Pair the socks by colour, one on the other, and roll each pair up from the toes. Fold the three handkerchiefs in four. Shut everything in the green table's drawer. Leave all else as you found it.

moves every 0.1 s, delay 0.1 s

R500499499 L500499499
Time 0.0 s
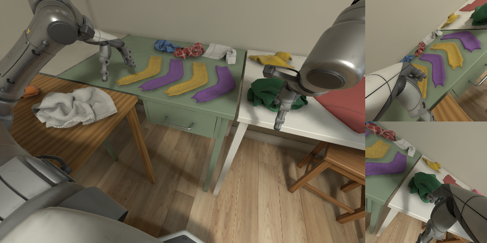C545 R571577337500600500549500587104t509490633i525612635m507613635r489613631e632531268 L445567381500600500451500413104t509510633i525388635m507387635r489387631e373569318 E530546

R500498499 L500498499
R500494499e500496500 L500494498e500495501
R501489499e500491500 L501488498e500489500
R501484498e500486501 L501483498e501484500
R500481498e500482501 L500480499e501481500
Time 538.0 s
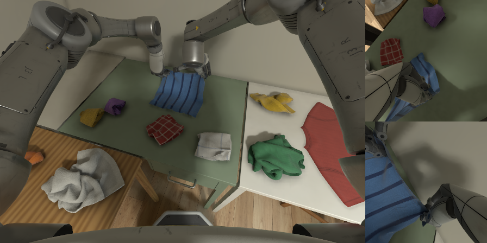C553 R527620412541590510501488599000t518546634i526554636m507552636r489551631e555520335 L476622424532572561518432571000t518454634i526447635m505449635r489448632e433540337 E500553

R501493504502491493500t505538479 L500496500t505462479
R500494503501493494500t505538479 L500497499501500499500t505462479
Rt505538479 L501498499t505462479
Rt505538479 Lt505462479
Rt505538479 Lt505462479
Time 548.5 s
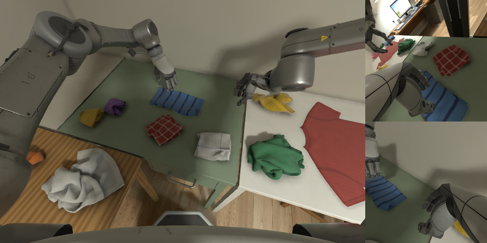C553 R555609362474597502509500600034t514525634i525576635m507576635r489576631e626508300 L480627397491599511422486561043t514479634i525420635m507420635r488419631e432547338 E500553

L516517499497486496500
L514516498497486495500m500497500
L513516498497487495500
L511516498497487495500
L510517499496487495500
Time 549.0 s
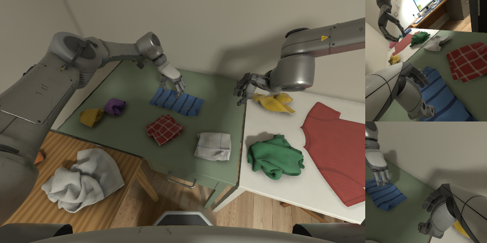C553 R555609362474597502509500600034t514525634i525576635m507576635r489576631e626508300 L488636397497600502409496540055t513485634i525414635m507413635r488413631e433556337 E500553

L508517499498491497500
L508518498
L507517498
L504516497500500499500
L502511497
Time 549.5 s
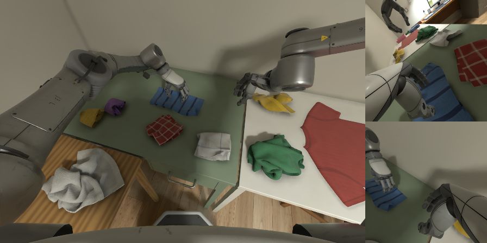C553 R555609362474597502509500600034t514525634i525576635m507576635r489576631e626508300 L492646397500600499406500533055t513485634i525414635m507413635r488413631e437566335 E500553

L500508498
L499505498
L499503497
L499501497
hold
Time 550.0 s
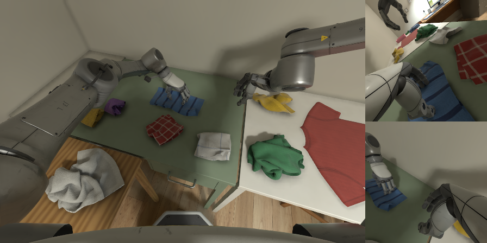C553 R555609362474597502509500600034t514525634i525576635m507576635r489576632e626508300 L493648397501600500406501533055t513485634i525414635m507413635r488413631e439569335 E500553

Li500499500
hold
Lt500498500i500501500m500501500r500501500
Lt501495500i500505500m500504500r500504500
Lm500505500r500505500
L498501497t501495500i500505500m500505500r500505500
Lt501495500i500505500m500505500r500505500
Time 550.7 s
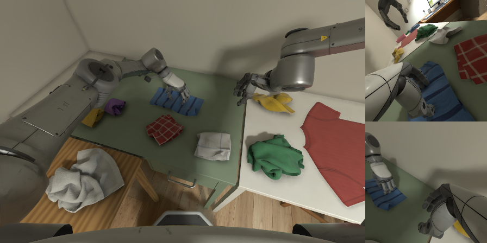C553 R555609362474597502509500600034t514525634i525576635m507576635r489576632e626508300 L493648397501600500406501533047t513481634i525418635m507418635r488418631e439569335 E500553

Li500505500m500505500r500505500
Lt501495500i500505500m500505500r500505500
Lt501495500i500505500m500505500r500505500
Lt501495500i500505500m500505500r500505500
Lt501494500i500505500m500505500r500505500
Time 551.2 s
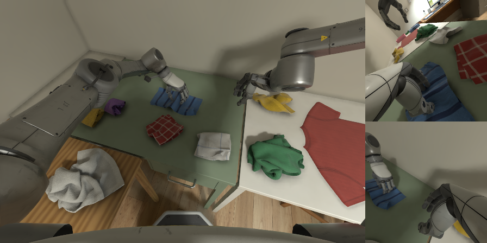C553 R555609362474597502509500600034t514525634i525576635m507576635r489576632e626508300 L493648397501600500406501533035t514477634i525425635m507426635r489426631e439569335 E500553

Lt501494500i500505500m500505500r500505500
Lt501494500i500505500m500505500r500505500
Lt501494500i500505500m500505500r500505500
Lt501494500i500505500m500505500r500505500
Lt501493500i500505500m500505500r500505500
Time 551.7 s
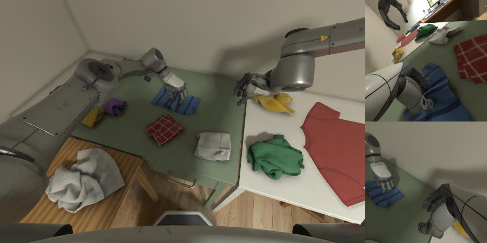C553 R555609362474597502509500600034t514525634i525576635m507576635r489576632e626508300 L493648398500600500406500533021t515470635i525432636m507434635r489434631e439569335 E500553

Lt501493500i500505500m500505500r500505500
Lt501492499i500506500m500505500r500505500
L499502496500500500500t501492499i500506500m500505500r500505500
Lt501493500i500506500m500505500r500505500
Lt501495500i500506500m500505500r500505500
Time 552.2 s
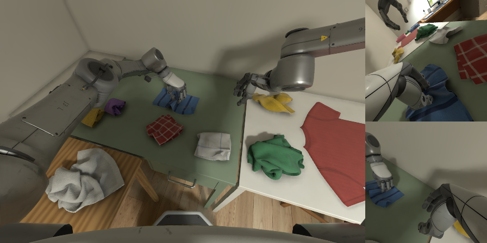C553 R555609362474597502509500600034t514525634i525576635m507576635r489576632e626508300 L493648397500600500405500533003t517461635i525441636m507441635r489443631e439569335 E500553

Lt501494500i500506500m500505500r500505500
Lt501493499i500507498m500506499r500505500
L498502497t501493498i499505498m500503499
Lt503476491i497513495m499508496
Lt505462483i494520491m499512494
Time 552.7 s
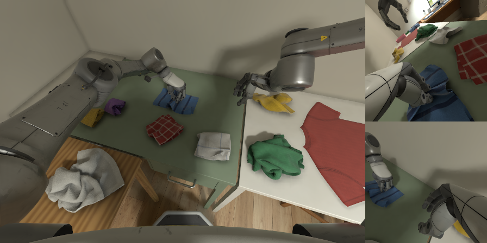C553 R555609362474597502509500600034t514525634i525576635m507576635r489576632e626508300 L493648398500600500405500533000t516461636i526446636m507444636r489449632e439569335 E500553

Lt506455477i493523488m499514493
Lt506455477
Lt506455477
Lt506456477
Lt506456477
Lt506456477
Lt506456477
Lt506456478
Lt506456478
Lt506456477
Lt506457478
Lt506457478
Lt506457478
Lt506457478
Lt506457478
L499501496t506457478
Lt506457478
